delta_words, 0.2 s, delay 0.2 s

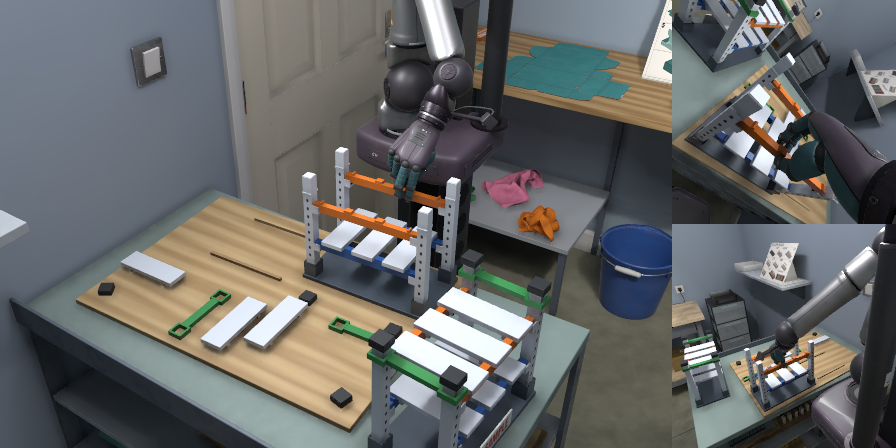R 126 765 1270, -21 97 10, -51 -2 -86, 8, tips 15 36 124, 24 59 125, 6 59 125, -10 43 56, -22 42 51. Base. Camera 969, -1 55 83, 100 2 0

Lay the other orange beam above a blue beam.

R down 6 close 8t500501500i500500500m500500500r500500500l500500500 B500500500
